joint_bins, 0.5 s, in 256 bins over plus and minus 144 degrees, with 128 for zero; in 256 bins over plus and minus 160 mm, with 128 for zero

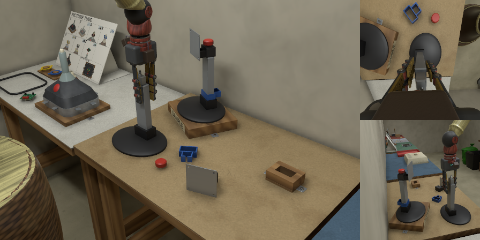R joints -6 35 25 77 1 43 106, 685 74 173, -1 0 -100, -98 18 1, 35. Torso joints 305. Camera -184 -715 717, 70 52 -48, 58 -81 -3

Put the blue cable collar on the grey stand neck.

132 124 133 133 111 119 127 169 128
